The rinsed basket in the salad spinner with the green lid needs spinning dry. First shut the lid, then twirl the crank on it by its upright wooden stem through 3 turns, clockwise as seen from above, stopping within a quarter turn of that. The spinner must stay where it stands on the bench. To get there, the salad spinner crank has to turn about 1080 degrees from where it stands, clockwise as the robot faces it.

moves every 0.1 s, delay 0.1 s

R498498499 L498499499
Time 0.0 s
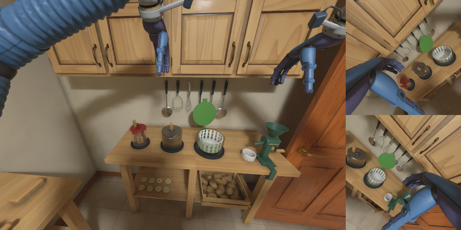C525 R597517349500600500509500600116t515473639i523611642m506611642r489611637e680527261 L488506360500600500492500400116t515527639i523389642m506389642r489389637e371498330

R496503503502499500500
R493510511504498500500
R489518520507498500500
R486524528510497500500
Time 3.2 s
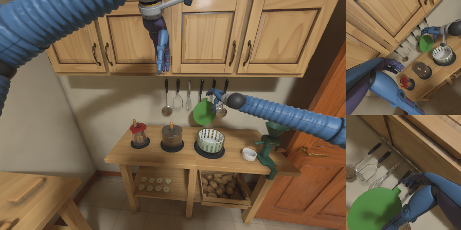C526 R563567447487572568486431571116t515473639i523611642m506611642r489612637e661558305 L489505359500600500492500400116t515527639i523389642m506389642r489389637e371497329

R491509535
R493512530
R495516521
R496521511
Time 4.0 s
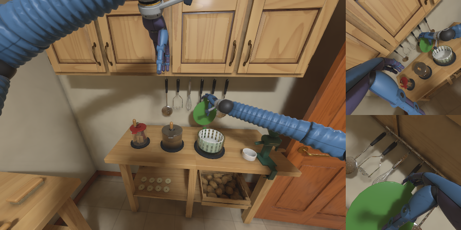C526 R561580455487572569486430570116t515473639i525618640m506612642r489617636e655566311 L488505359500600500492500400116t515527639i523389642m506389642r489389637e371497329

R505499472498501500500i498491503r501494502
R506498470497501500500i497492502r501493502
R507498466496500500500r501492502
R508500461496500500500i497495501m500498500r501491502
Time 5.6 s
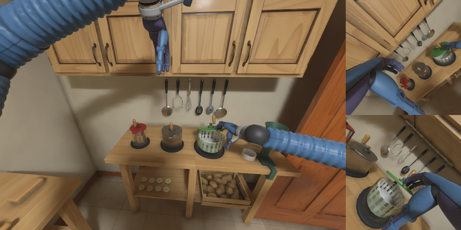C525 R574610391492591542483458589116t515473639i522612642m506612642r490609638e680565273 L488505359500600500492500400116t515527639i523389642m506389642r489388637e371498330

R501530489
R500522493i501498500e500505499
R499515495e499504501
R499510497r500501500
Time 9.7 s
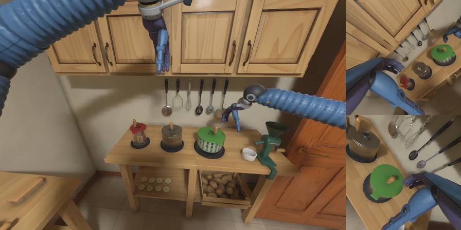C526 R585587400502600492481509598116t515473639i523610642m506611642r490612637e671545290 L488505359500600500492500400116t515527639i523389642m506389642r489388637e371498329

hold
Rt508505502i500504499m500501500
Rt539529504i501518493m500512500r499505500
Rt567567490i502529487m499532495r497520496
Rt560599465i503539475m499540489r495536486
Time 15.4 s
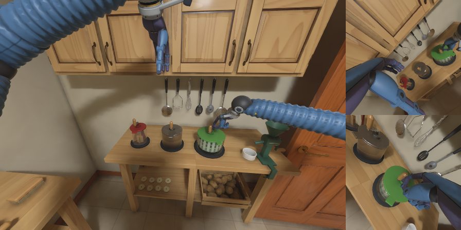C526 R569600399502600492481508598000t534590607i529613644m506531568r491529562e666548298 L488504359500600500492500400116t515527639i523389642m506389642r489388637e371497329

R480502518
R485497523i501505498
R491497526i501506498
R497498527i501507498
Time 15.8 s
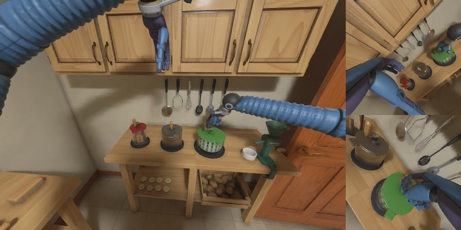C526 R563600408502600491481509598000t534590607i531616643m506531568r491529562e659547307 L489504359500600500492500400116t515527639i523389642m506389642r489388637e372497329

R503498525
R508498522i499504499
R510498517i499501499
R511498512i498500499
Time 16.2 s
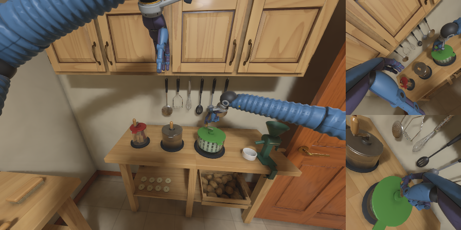C526 R566600418502600491481509598000t534590607i531621641m506531568r491529562e656548310 L488504359500600500492500400116t515527639i523389642m506389642r489388637e372497329

R508498506i498499500
hold
hold
Ri499499501
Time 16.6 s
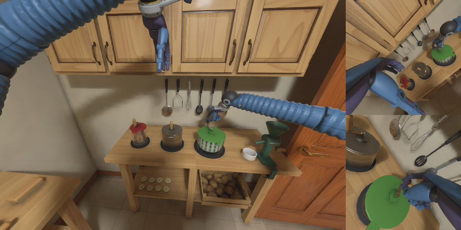C526 R568600420502600491481509598000t534590607i529620641m506531568r491529562e656548310 L489504359500600500492500400116t515527639i523389642m506389642r489388637e372497329

R499498499i500499501
hold
hold
Ri500499500
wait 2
R501498500
R504498502
R508498504
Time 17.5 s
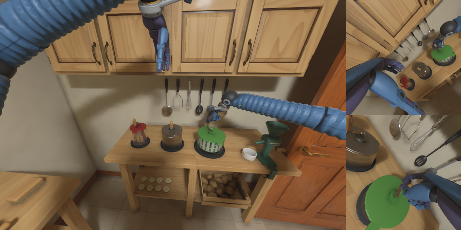C526 R569600420502600492481509598000t534590607i531617642m506531568r491529562e656548310 L489504359500600500492500400116t515527639i523389642m506389642r489388637e372497329

R512498504
R516498503i498502499
R519498501i498502499
R522498497i497501499e507499492
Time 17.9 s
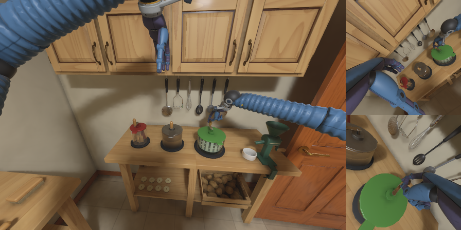C526 R574600422502600491480509598000t534590607i531618642m506531568r491529562e658549308 L489504359500600500492500400116t515527639i523389642m506389642r489388637e372497329

R523498493
R523497487
R522499482i497500501
R517498477i497499501
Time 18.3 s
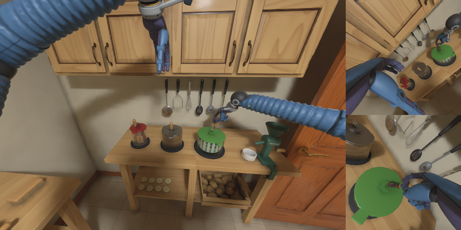C526 R584600418502600492480508598000t534590607i530620641m506531568r491529562e664550300 L489505359500600500492500400116t515527639i523389642m506389642r489388637e371498329

R511498473
R504498471i499496501
R497498471i500496502
R489498472
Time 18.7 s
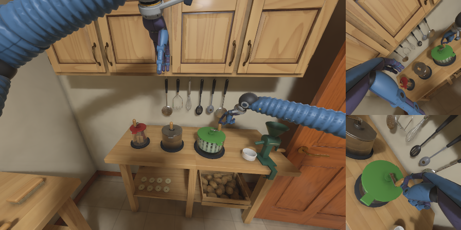C526 R588600408502600492481508598000t534590607i528620641m506531568r491529562e669550292 L489505359500600500492500400116t515527639i523389642m506389642r489388637e371497329

R483498475i501496502
R478498480e499496501
R474498484i502497501
R472498491i502498500
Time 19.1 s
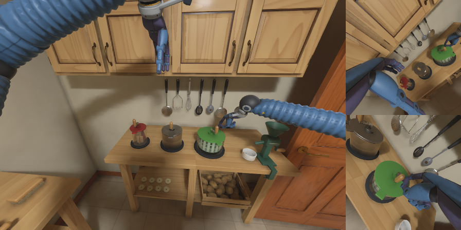C526 R581599398502600492481508598000t534590607i528617643m506531568r491529562e670548291 L488504359500600500492500400116t515527639i523389642m506389642r489388637e371498329

R470496498
R471497505i503501499
R473498510i503503499
R477499517
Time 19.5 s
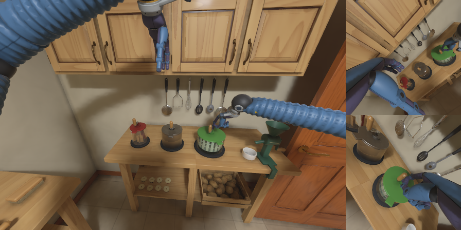C526 R569599399502600492481509598000t534590607i529614643m506531568r491529562e664547299 L488504359500600500492500400116t515527639i523389642m506389642r489388637e371497329

R482499521i501504499
R488499525i501505498
R495498527i501505498
R502498527i500505498
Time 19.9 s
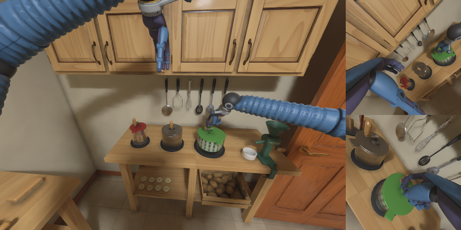C526 R563599408502600491481509598000t534590607i531616643m506531568r491529562e658547308 L489504359500600500492500400116t515527639i523389642m506389642r489388637e372497329

R508498525i499505498
R515498522
R520498518e498500503
R524498513i498502499
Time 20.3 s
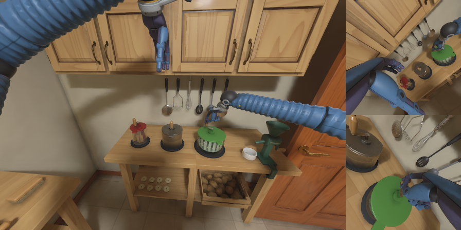C526 R568599419502600491481509598000t534590607i531619641m506531568r491529562e656548310 L489504359500600500492500400116t515527639i523389642m506389642r489388637e372497329

R526497507i498501500
R527502499
R528498493
R525497487i497497502
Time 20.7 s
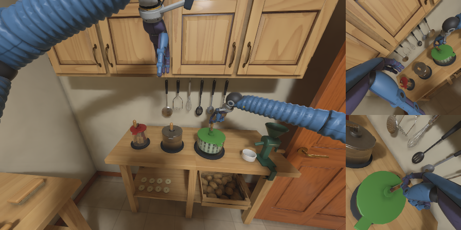C525 R579602421502600491481509598000t534590607i531622640m506531568r491529562e661551305 L489506359500600500492500400116t515527639i523389642m506389642r489388637e371498329

R522497481
R516497476i498496502
R510498473i498496502
R502498471i499495501
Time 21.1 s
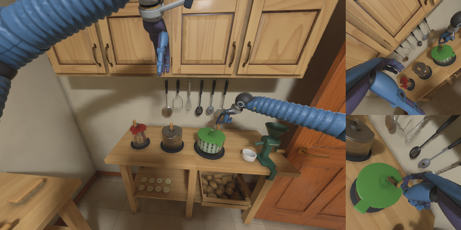C525 R587601413502600492481508598000t534590607i529621641m506531568r491529562e667552296 L489506359500600500492500400116t515527639i523389642m506389642r489388637e371498329

R496498471
R490498474
R487498478e503497495 Le501502501
R486498484
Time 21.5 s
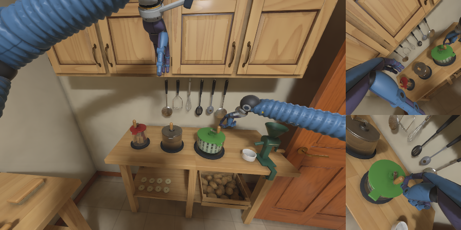C525 R586601402502600492481508598000t534590607i528618642m506531568r491529562e671551290 L488506359500600500492500400116t515527639i523389642m506389642r489388637e371498329

R488498489i501499501
R493498494
R497498497i502499500
Ri501500500
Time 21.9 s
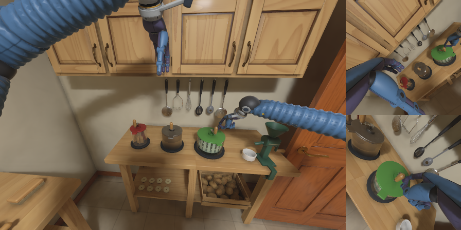C525 R582601399502600492481508598000t534590607i529617643m506531568r491529562e671551290 L488506359500600500492500400116t515527639i523389642m506389642r489388637e371498329

Ri501502499
hold
R498498499
R497498499
R497498499i501502500
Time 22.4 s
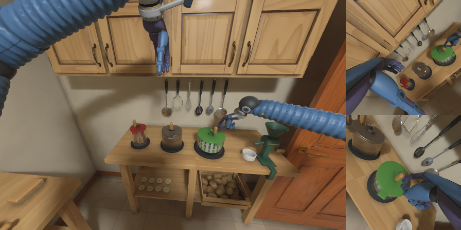C525 R582601399502600492481509598000t534590607i529617642m506531568r491529562e671551290 L488506359500600500492500400116t515527639i523389642m506389642r489388637e371498329

hold
hold
Ri502502499
Ri502503498
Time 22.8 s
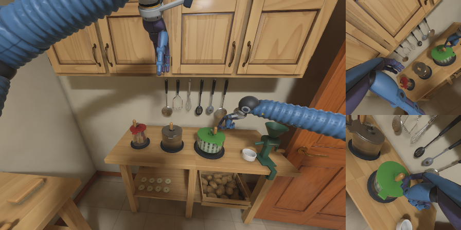C525 R582601399502600492481509598000t534590607i529618643m506531568r491529562e671551290 L488506359500600500492500400116t515527639i523389642m506389642r489388637e371498329

R498491498
R498479497i502502499
R500468491
R502462483i501499500
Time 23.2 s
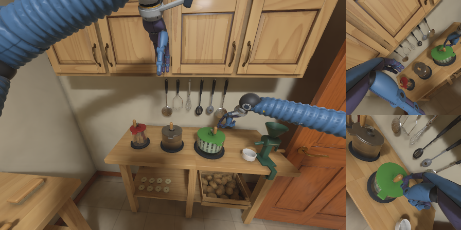C526 R582592396502600492481508598000t534590607i531620641m506531568r491529562e671548289 L488506359500600500492500400116t515527639i523389642m506389642r489388637e371498329

R504465474i499498501
R506471466
R506480464
R505487468e510495478
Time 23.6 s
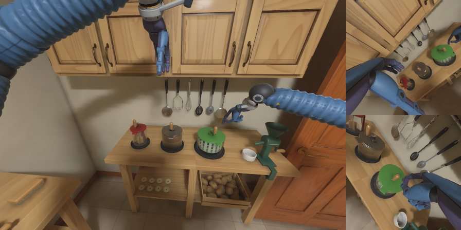C525 R585582385502600492481508598000t534590607i530619642m506531568r491529562e676546280 L489506359500600500492500400116t515527639i523389642m506389642r489388637e371498330

R502493478e506497486
R500497490
hold
hold
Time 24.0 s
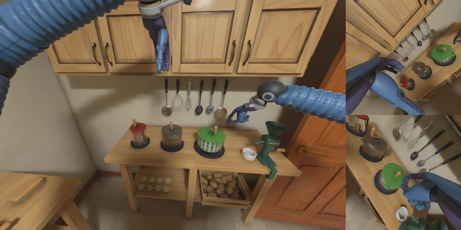C526 R585580379502600492481508598000t534590607i530618642m506531568r491529562e677544276 L488505359500600500492500400116t515527639i523389642m506389642r489388637e371497329

hold
hold
R499498498
R500498498
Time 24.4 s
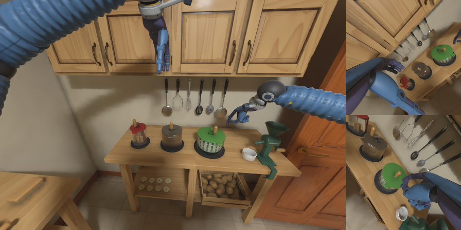C526 R586580379502600492481509598000t534590607i530618642m506531568r491529562e677544276 L488505359500600500492500400116t515527639i523389642m506389642r489388637e371497329

hold
hold
hold
hold
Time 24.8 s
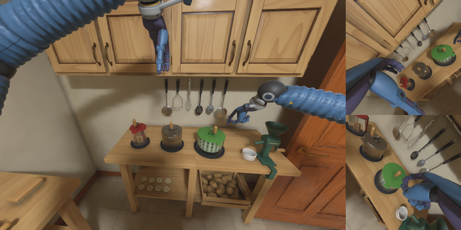C526 R586580379502600492481509598000t534590607i530618642m506531568r491529562e678544276 L488505359500600500492500400116t515527639i523389642m506389642r489388637e371497329

hold
hold
hold
hold
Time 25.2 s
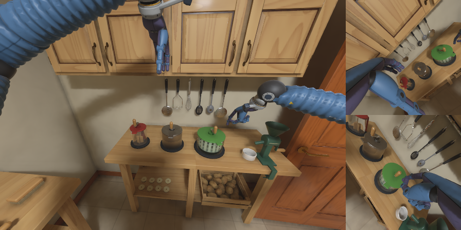C526 R586580379502600492481509598000t534590607i530618642m506531568r491529562e678544276 L488505359500600500492500400116t515527639i523389642m506389642r489388637e371497329

hold
hold
hold
hold
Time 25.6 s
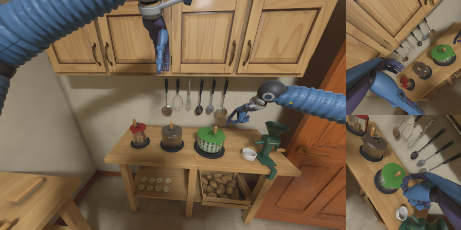C526 R586580379502600492481509598000t534590607i530618642m506531568r491529562e678544276 L488505359500600500492500400116t515527639i523389642m506389642r489388637e371497329

done
